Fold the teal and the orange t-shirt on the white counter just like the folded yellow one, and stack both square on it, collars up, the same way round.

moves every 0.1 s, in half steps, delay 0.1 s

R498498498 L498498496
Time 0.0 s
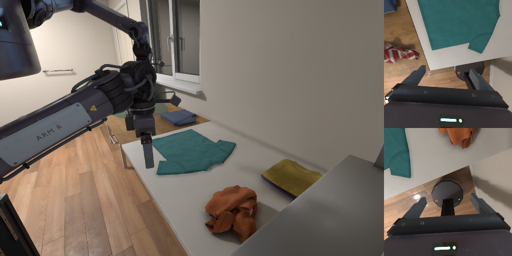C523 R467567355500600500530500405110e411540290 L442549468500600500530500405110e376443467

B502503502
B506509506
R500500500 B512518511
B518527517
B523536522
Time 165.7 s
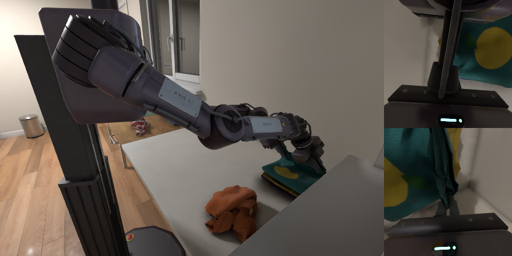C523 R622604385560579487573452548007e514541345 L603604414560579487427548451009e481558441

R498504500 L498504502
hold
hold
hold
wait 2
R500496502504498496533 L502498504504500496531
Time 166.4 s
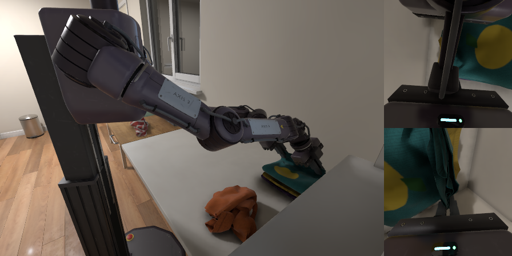C523 R623605385562578488572450548007e513542344 L603606414562578488428550452009e480559441

R507498505507498491500 L509498507507500491500
R509498507509500489500 L511498509509500489500
R511498511509500489500 L513498511507500487500
R511498511507500489500 L513498513507500487500
R511496511507500487500 L513496513507500489500
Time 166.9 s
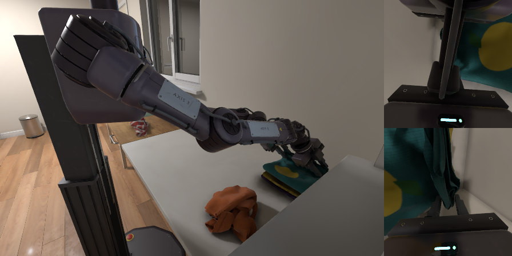C523 R626606387568573494567441545039e513542344 L607606416568573493433559455024e481559443

R513494511507500487500 L513496511507500489500
R513494513509500489500 L515496511507500489500
R515492513509500489500 L515494513507500487500
R513494511507500489500 L515494515509500487500
R509492511507500487500 L513494513509500489500
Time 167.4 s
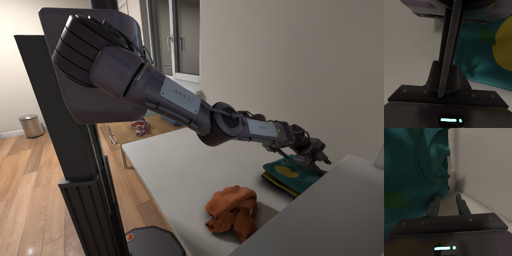C523 R631605390575566498561431540040e513540349 L611605419576565498440569460040e482557445

R507490507507500487500 L509492509507500489500
R502486504505500491500 L505488506505500491500
R500480500505500493500 L502484504503500494500
R496476498504500496500 L502476504503500494500
R496470498504500496500 L502472502503500494500
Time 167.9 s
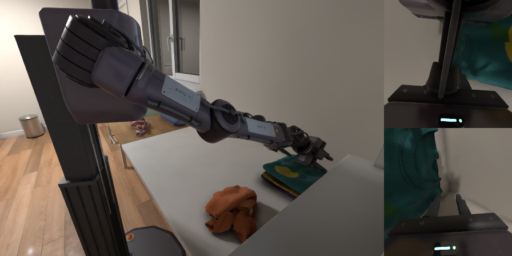C523 R634603393581559502554424536040e513539352 L614602422581559501445576464040e483557446

R498464500503500494500 L500468500504500496500
R498466498 L498468502504500496500
R496470500502500496500 L498470502
R496472498 L496474500
R494476497 L494476499
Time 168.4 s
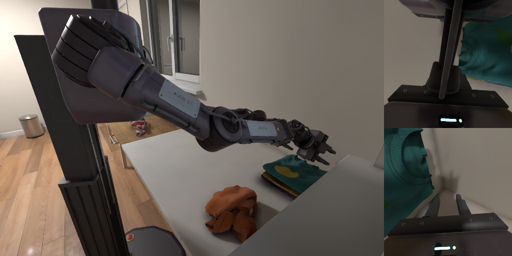C523 R634595393583556503551421534040e513542345 L615595422583556502448579466040e483557448

R491476495 L492478497
R490478495500500502500 L491478495
R487478493 L489478493
R485480493 L487478493498500502500
R485480491498500500500 L485480493
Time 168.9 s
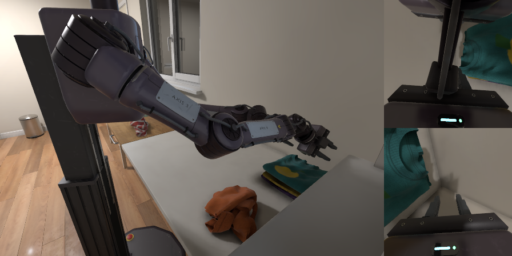C523 R632589392583556503552422534040e512544340 L613589421583556502448578466040e481558449

R483480489 L483480491
R483480489 L481482490
R481480488500500502500 L481482490
R479480486 L481480488
R477482486 L479482488500500502500
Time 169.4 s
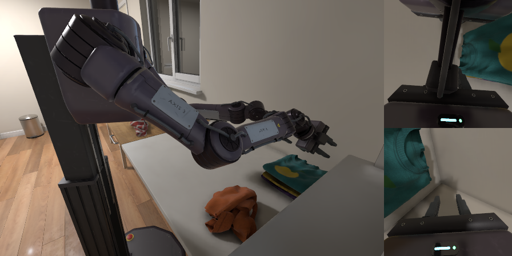C523 R628584388582557503553423535040e511546333 L609584418582557502447578465040e479560449

R476482484498500500500 L477484486498500502500
R474484484 L474484484
R477484486 L474484484
R483490491 L483490491
hold
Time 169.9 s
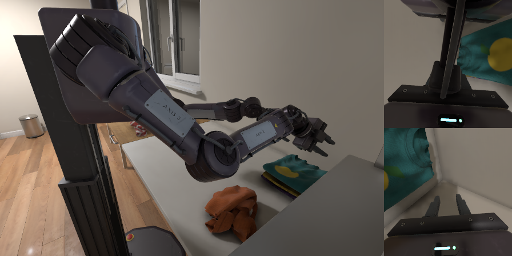C523 R622580385582558502553423535040e508549326 L603580414582558501447577465040e477562450

hold
hold
R498498500
hold
L496496500
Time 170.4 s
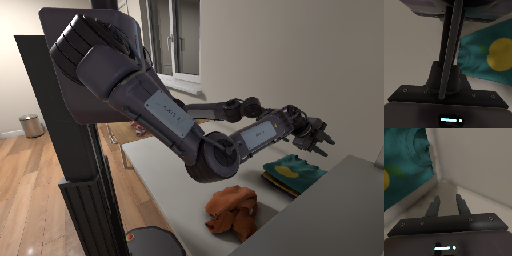C523 R622580384582558502553423535040e507549325 L603580414582558501447577465040e476562450

L496496500
L498496500
hold
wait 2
R496494500 L496494500
R496484500e501486510 L496486500e503484492
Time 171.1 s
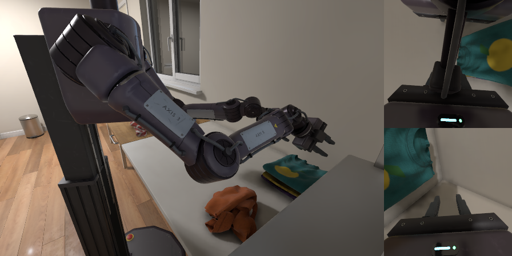C523 R622580384582558502553423535040e507549325 L603580414582558502447577465040e476562450

R498472500e501470510 L498472502e503468492
R498458500e505458508 L498458500e506456495
R496448500e505454506 L496448500e508454497
R496442500e505454506 L496442500e508452497
R498450500e505454508 L496450502e506454495
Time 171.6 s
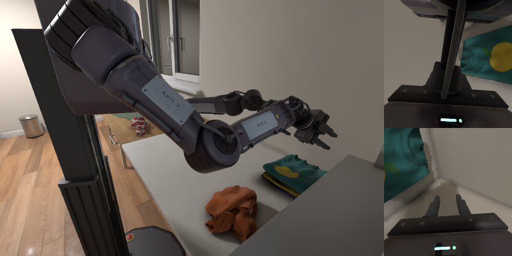C523 R622571384582557502553423535040e507542325 L603571414582558501447577465040e476554450

R498458500e505454508 L498458500e506454495
R496458502e505456508 L498458500e506454495
R496456500e503456508 L498456500e506456495
R496456500e503456508 L496458500e506456495
R498456500e505456508 L496458500e506456495
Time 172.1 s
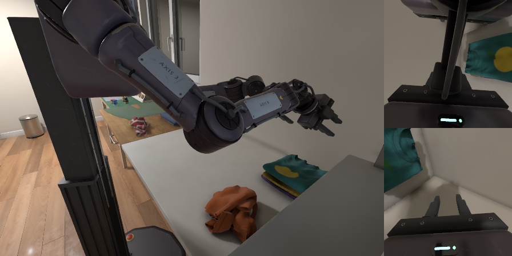C523 R622559384582558502553423535040e507530325 L603559414582558502447577465040e476542450

R498458500e505456508 L496458502e506456497
R496460500e503456508 L498460502e506456495
R496468500e503456508 L498466500e504456496
R496480500e503468508 L496480500e504468496
R498492500
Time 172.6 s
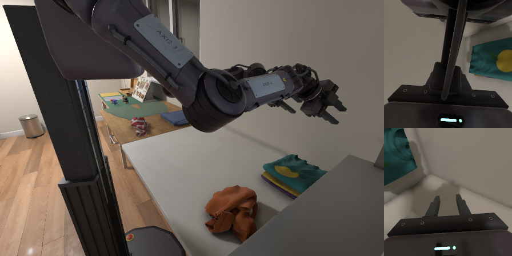C523 R622548385582558502553423535040e507518325 L603548414582558501447577465040e476530450

hold
hold
hold
hold
B498500500
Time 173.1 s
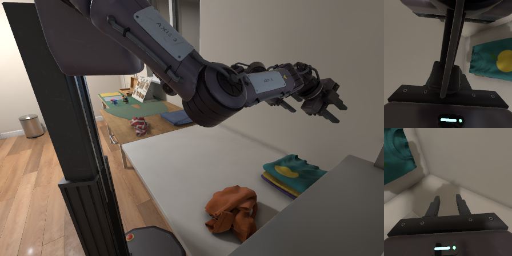C523 R622548385582558502553423535040e507517325 L603548414582558502446577465040e476529450

B492500500
B482500500
R492494499500500500500 B471500500
B461500499
B452500499
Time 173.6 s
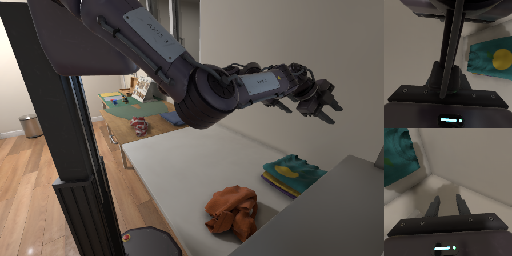C523 R616549384581558502554423535040e500517324 L597548413581558501446576465040e469529449

B446500499
B441500499
B437500499
B434500499
B433500499
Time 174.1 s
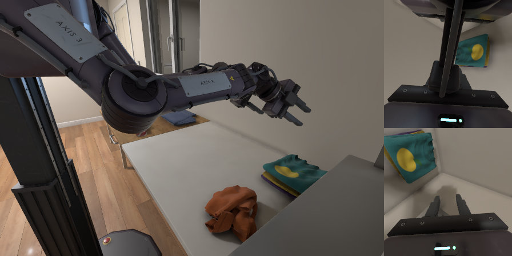C523 R585548378582558502554423535040e470517319 L566548407582558501446577465040e439529444

B434500499
B436500499
B440500499
B445500500
B452500500
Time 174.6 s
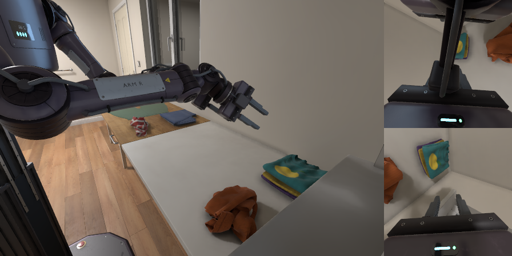C523 R549547371582558501554423535040e434517314 L530547401582557501446577465040e404529438

B460500499
B469500499
B479500500
B489500500
hold
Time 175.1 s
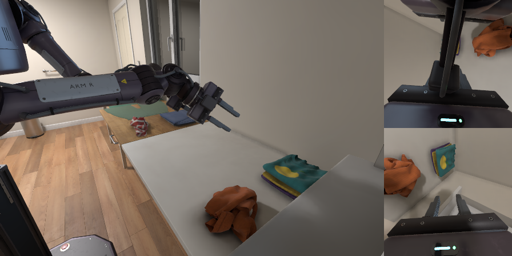C523 R529547368582558501554423535040e414517311 L510547398582557501446577465040e384529435

hold
hold
hold
hold
hold
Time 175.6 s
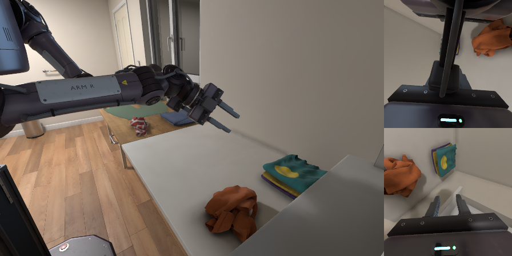C523 R530548368581558501554423535040e413517310 L511548398582558501446577465040e383529435

Le516486523
Le526476548
Le531470553
Le531466549
L498496500e530462545
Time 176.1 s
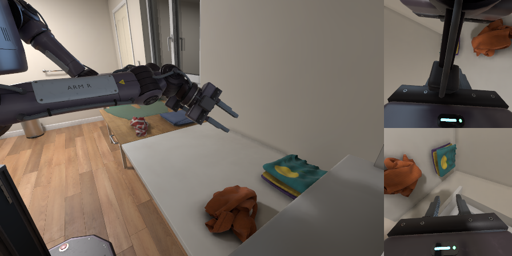C523 R529548368582558501554423535040e413517310 L510548398582558501446577465040e387525444

Le532458539
Le531454535
Le533452531
Le532450525
Le532446521
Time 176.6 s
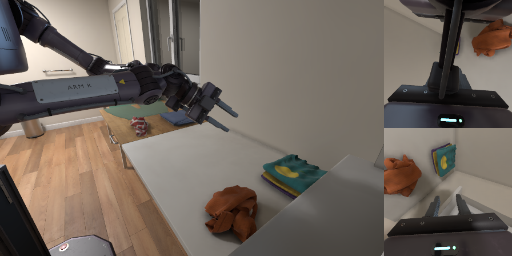C523 R529548368582558501554423535040e413517310 L510547397582557501447577465040e395514456

Le531444515
R486502495504502502504 L486500505500498502520e523456514
R463510489515506507500 L469502509500496504500e503482516
R444516483523510510500 L453506512503496506500
R438516481527512510500 L449506511503496506500
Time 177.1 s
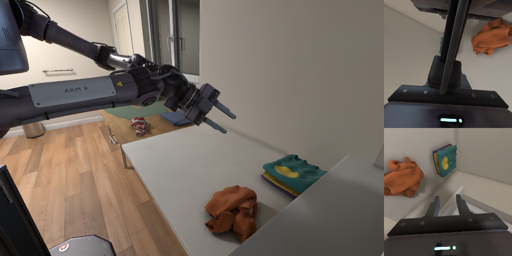C523 R526549367580560503556423530043e410520308 L507548399581558502446576465040e400502462

R438520481527512510500 L451506512503494506500
R442522483525512510500 L451508512503494506500
R444524483525512510500 L453508514503494506500
R444524483527512510500 L453508514505494506500
R444524483527512510500 L453506514505494506500
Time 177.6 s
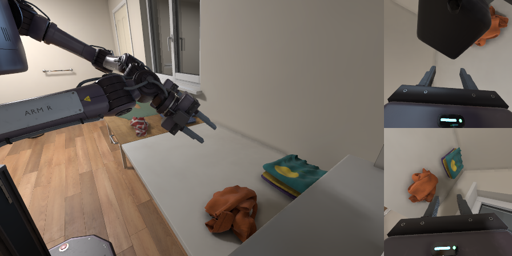C523 R510555363575565510565424503044e396530303 L494550402578563508443574464060e395506467

R444524483525512510500 L451506512503494506500
R444524483525512510500 L451508512503494506500
R446524483527510510500 L451508512502494504500
R448526481527510512500 L451508514503494506500
R450528480525512512500 L451508514505494506500
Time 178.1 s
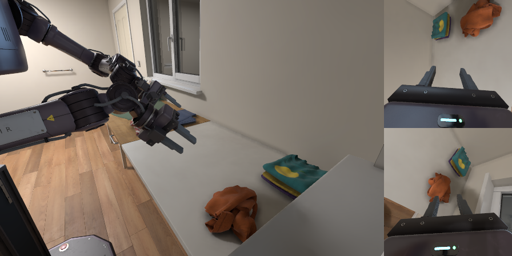C523 R495562358571568519571433478044e377537304 L481553406574566514442573463060e388511470

R450528480523514510500e442514523 L451508512505494506500
R450528480519514510500 L453508512503494506500
R450530480517514513500 L453508514503494506500
R452532478517514513500 L451506514503494506500
R452532478517514513500 L451506512503494506500
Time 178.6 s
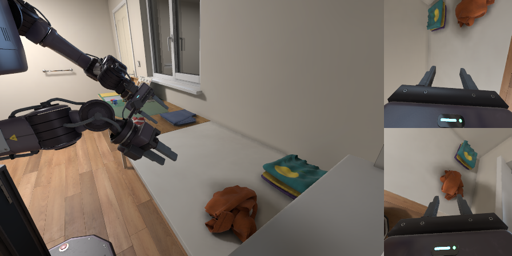C523 R481570352566571525573448456044e361541309 L468555410569570520440570462060e381516472

R452534478517516513500 L451508512505494506500
R452534478517516513500 L451508512505492506500
R454534478515514511500 L453508512502492504500
R454536480515514513500 L451508512502494504500
R454538480517514513500 L451506514503494506500
